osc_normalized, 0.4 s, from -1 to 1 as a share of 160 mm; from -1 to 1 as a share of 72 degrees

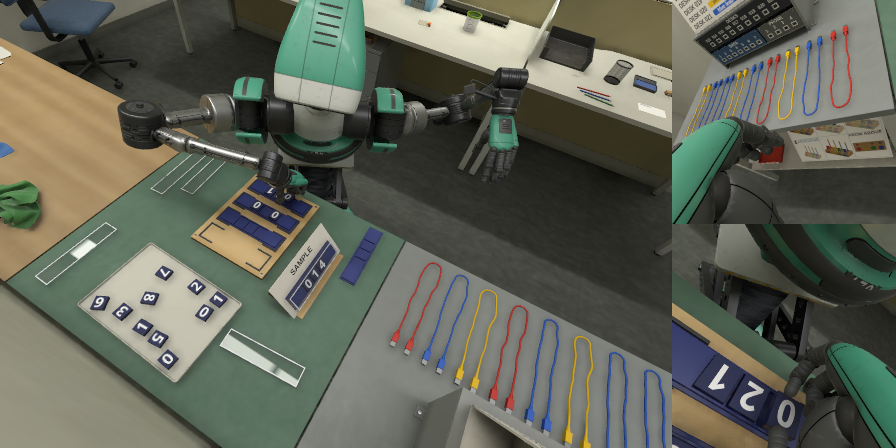R 308 -86 34, 10 -5 -99, -85 51 -11, 17, tips 17 24 107, 18 68 109, 6 45 63, -10 42 56, -22 41 51. L 301 459 215, 0 0 -100, -100 0 0, 96, tips 15 12 123, 21 -106 124, 4 -106 125, -13 -107 122, -28 -104 102. Base. Camera 973 -14 821, -59 8 -81, 1 100 9

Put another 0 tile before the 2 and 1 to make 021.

[-0.003, 0.000, -0.024, 0.011, 0.004, 0.002, 0.95, 0.000, 0.000, 0.000, 0.000, 0.000, 0.000, 0.000, 0.000, 0.000, 0.000, 0.000, 0.000, 0.000, 0.000, 0.000, 0.000, 0.000, 0.000, 0.000, 0.000, 0.000, -1.00, 0.000, 0.000, 0.000, 0.000, 0.000, 0.000, 0.000, 0.000, 0.000, 0.000, 0.000, 0.000, 0.000, 0.000, 0.000, 0.000, 0.000, 0.000]
